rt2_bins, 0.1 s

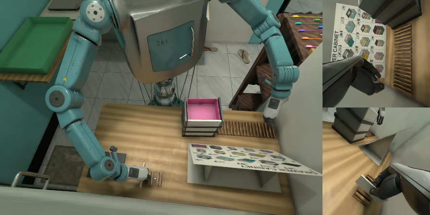R 490 -324 80, 1 0 -100, 50 87 1, 0, tips 15 38 124, 20 52 125, 4 52 125. L 526 316 152, 30 41 -86, -48 84 24, 17, tips 15 -31 125, 21 -62 126, 4 -62 125. Base. Camera 631 -242 878, -46 15 -88, 40 91 -6

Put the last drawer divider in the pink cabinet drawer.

0 123 140 138 128 129 129 255 128 128 128 128 128 128 128 128 128 128 128 128 128 128 128 210 128 128 128 128 128 128 128 128 128 128 128 128
